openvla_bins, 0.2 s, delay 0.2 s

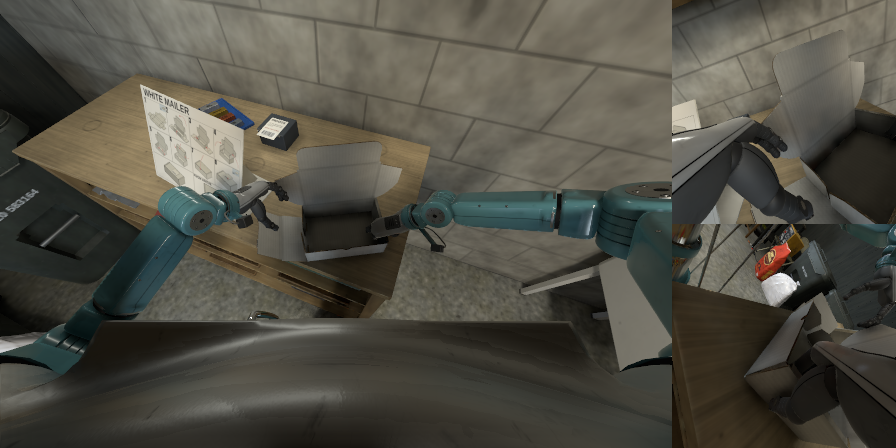R 135 33 691, 2 23 97, -100 7 0, 4, tips 14 35 124, 21 53 126, 4 55 125. L -149 -33 585, 40 44 80, -15 90 -41, 73, tips 15 -3 125, 21 -90 126, 4 -91 126. Base. Head 0 60. Camera 641, 0 -51 -86

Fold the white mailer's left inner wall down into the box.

128 128 128 128 128 128 0 128 128 128 128 128 128 128 128 128 127 128 128 128 128 128 194 128 128 128 128 128 128 128 128 128 128 128 128 128 128
